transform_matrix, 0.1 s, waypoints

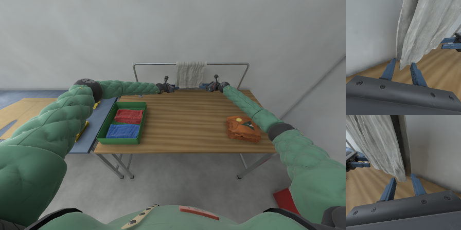R 1081 -274 139, 66 67 -34, 71 -70 0, 40. L 1084 -32 126, 66 -67 -34, -71 -70 0, 40. Base. Head 0 46. Camera 149 -3 730, 69 0 -73, 0 -100 0
right matrix: 0.236 0.711 0.662 1.081 0.245 -0.703 0.668 -0.274 0.940 0.004 -0.341 0.139; gripper: 0.040
left matrix: 0.240 -0.710 0.663 1.084 -0.241 -0.704 -0.668 -0.032 0.941 0.001 -0.339 0.126; gripper: 0.040
base: 0.000 0.000 0.000
head: 0.000 0.803

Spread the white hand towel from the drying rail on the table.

right matrix: 0.239 0.714 0.658 1.083 0.245 -0.700 0.670 -0.254 0.939 0.001 -0.343 0.137
left matrix: 0.249 -0.701 0.669 1.088 -0.246 -0.714 -0.656 -0.050 0.937 -0.001 -0.350 0.124
base: 0.000 0.000 -0.001
head: 0.002 0.794
